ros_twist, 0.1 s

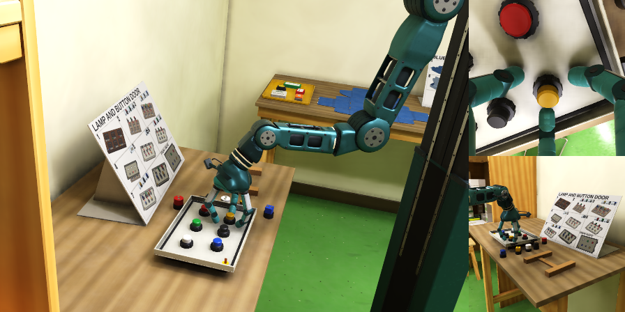R 499 -24 45, 0 0 -100, -100 -9 0, 51, tips 0 -35 153, 29 17 153, -29 17 152. Base. Camera 773 982 696, -24 -88 -42, -97 22 9

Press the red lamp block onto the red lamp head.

twist: {linear: {x: -0.011, y: -0.002, z: 0.074}, angular: {x: 0.01, y: 0.04, z: 0.03}}
gripper: {position: 0.053}
thumb: {thumb_x: 0.000, thumb_y: 0.000, thumb_z: 0.000}
index: {index_x: -0.023, index_y: -0.003, index_z: 0.000}
middle: {middle_x: 0.017, middle_y: -0.005, middle_z: 0.000}
cmd_vel: {linear: {x: 0.000, y: 0.000}, angular: {z: 0.00}}
